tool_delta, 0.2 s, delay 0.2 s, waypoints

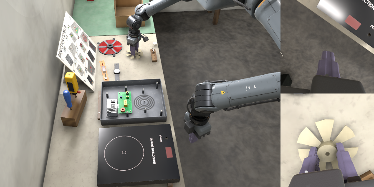R -38 1096 1390, 0 100 0, 45 0 89, 33. L 201 887 593, 0 100 0, -47 0 88, 0. Base. Camera 1900, 0 73 68, 100 0 0

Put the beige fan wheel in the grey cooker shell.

R500500486500500499467 L500501500499501501500 B500500500
